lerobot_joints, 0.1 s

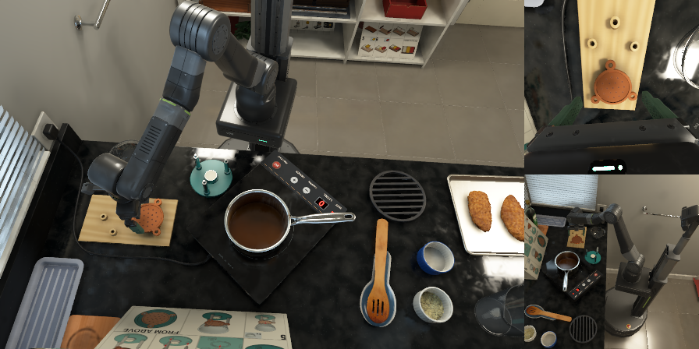R joints 14 42 70 1 68 57, 596 -197 92, 0 1 -100, -94 -33 0, 110. Torso joints 478. Base. Camera 868 199 1010, -45 -9 -89, -24 97 3
{"j1.pos": 13.8, "j2.pos": 42.4, "j3.pos": 69.9, "j4.pos": 0.5, "j5.pos": 67.9, "j6.pos": 56.8, "grip.pos": 100, "t1.pos": 478.4, "forward.pos": 0.0, "left.pos": 0.0, "turn_left.pos": 0.0}

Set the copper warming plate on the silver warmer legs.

{"j1.pos": 13.6, "j2.pos": 43.2, "j3.pos": 71.3, "j4.pos": -0.1, "j5.pos": 65.6, "j6.pos": 56.7, "grip.pos": 100, "t1.pos": 478.3, "forward.pos": 0.1, "left.pos": 0.2, "turn_left.pos": 0.0}
